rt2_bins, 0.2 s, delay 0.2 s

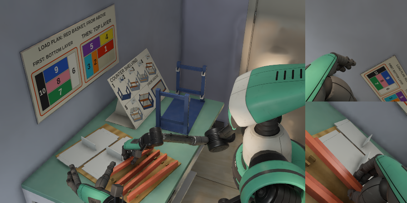R 544 -220 849, 12 -8 -99, 90 -42 14, 7, tips 16 34 124, 20 57 125, 4 53 125, -13 53 121, -27 54 109. L 573 186 1191, 17 -98 5, -98 -17 6, 96, tips 15 12 123, 21 -106 124, 4 -106 125, -13 -107 122, -28 -104 102. Base. Camera 314 899 1886, 9 -84 -54, -99 -10 -2

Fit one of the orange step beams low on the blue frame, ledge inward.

0 128 128 131 128 128 128 255 128 128 128 128 127 128 128 128 128 128 128 128 128 128 128 128 128 128 128 128 128 0 128 128 128 128 128 128 128 128 128 128 128 128 128 128 128 128 128 128
